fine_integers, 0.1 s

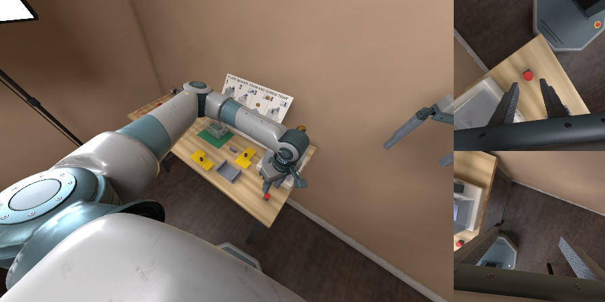R 648 -337 315, 0 0 -100, 0 -100 0, 128. L 442 7 112, 0 0 -100, -79 61 0, 44. Base. Head 28 51. Camera 123 35 678, 55 30 -78, 47 -88 0
64757,-33681,31509,-31402,5,32,12800,44181,685,11199,13858,-28176,55,4382,0,0,0,4922,8868

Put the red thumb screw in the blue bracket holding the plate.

64765,-33692,31507,-31414,5,20,12800,44104,729,8315,14830,-27672,35,4382,12,1,0,4918,8866
